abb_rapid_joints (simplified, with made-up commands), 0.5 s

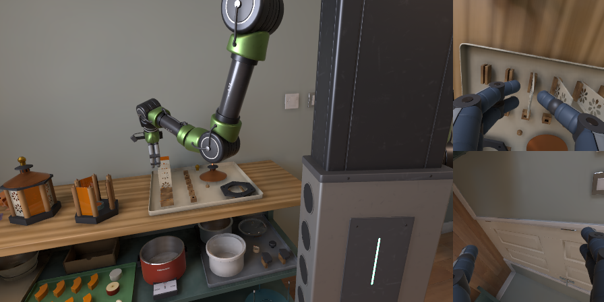R joints 6 -15 138 0 -105 0, 476 -258 247, 84 -8 -54, 53 -5 84, 126, tips 0 -75 146, 12 74 147, -12 74 147. L joints 54 13 99 20 -81 147, 399 607 149, -7 -2 -100, 94 33 -8, 21, tips 0 20 145, 12 -19 147, -12 -19 147. Torso joints 751. Base. Camera -594 288 487, 96 1 -29, 0 -100 -3
T_ROB_R: MoveAbsJ [5.5,-15.3,138.3,0.1,-105.3,0.2], v10, fine, tool0;
T_ROB_R: g_MoveTo 126.1;
T_ROB_R: Set_thumb [0.0,-74.9,145.6];
T_ROB_R: Set_index [11.5,73.7,146.7];
T_ROB_R: Set_middle [-11.5,73.7,146.7];
T_ROB_L: MoveAbsJ [54.0,13.0,98.6,19.6,-81.4,147.5], v10, fine, tool0;
T_ROB_L: g_MoveTo 21.4;
T_ROB_L: Set_thumb [0.0,19.7,145.1];
T_ROB_L: Set_index [11.5,-18.8,146.5];
T_ROB_L: Set_middle [-11.5,-18.9,146.6];
Set_torso [751.3];
Set_base [0.0,0.0,0.0];

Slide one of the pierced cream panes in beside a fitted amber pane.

T_ROB_R: MoveAbsJ [5.6,-15.3,138.3,0.1,-105.3,0.1], v10, fine, tool0;
T_ROB_R: Set_index [11.5,73.6,146.8];
T_ROB_R: Set_middle [-11.5,73.6,146.8];
T_ROB_L: MoveAbsJ [50.7,11.1,100.3,20.0,-81.6,146.7], v80, fine, tool0;
T_ROB_L: g_MoveTo 21.3;
T_ROB_L: Set_thumb [0.0,19.8,145.0];
T_ROB_L: Set_index [11.5,-19.0,146.5];
T_ROB_L: Set_middle [-11.5,-19.0,146.5];
